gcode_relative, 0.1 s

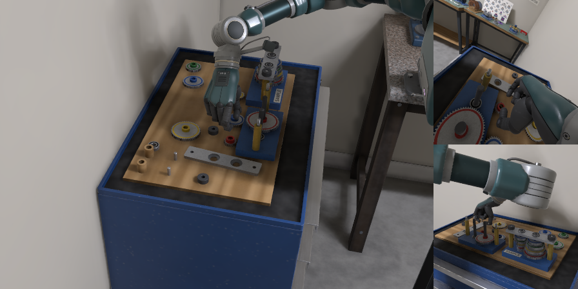R 485 -79 63, -20 4 -98, 13 99 2, 16, tips 17 25 106, 17 69 108, 6 44 74, -10 40 66, -22 39 59. Base. Camera 334 949 831, 14 -77 -62, -98 -21 3

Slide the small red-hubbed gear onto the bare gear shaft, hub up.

G91 G1 X0.5 Y0.8 Z-6.2 A-0.2 B0.0 C0.4 S15.8
